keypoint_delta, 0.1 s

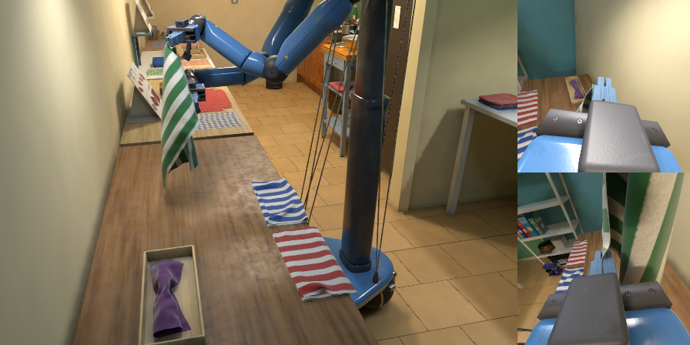R -227 404 1419, 20 17 -97, -98 0 -20, 5. L -281 193 1404, -28 11 -95, -96 0 28, 2. Base. Camera 1540, -1 42 91, 100 2 0

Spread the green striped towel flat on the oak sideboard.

R500499500495500499504500501 L501498499502502501493503503 B500500500
